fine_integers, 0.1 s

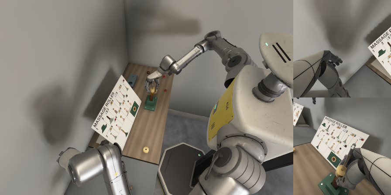R 511 -221 168, -16 28 -95, 86 51 0, 28, tips 15 28 134, 26 72 136, 6 72 135, -11 46 60. L 582 398 340, 0 0 -100, -100 0 0, 104, tips 9 10 133, 25 -112 135, 7 -113 135, -11 -113 131. Base. Camera 302 432 982, 21 -56 -80, -91 -40 4
51092,-22064,16817,-14138,-24768,-2334,2766,1485,2799,13413,2571,7153,13555,649,7218,13514,-1094,4628,6039,58223,39764,34015,22200,-22198,-13,10370,877,993,13309,2490,-11245,13485,651,-11258,13531,-1134,-11322,13130,0,0,0

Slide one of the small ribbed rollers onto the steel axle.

51094,-22073,16841,-14140,-24755,-2347,1271,1290,3908,13180,2465,6500,13352,663,6682,13305,-1091,4576,6038,58205,39768,34019,22206,-22203,-25,10370,877,992,13309,2491,-11245,13485,653,-11258,13531,-1134,-11322,13130,-3,7,2
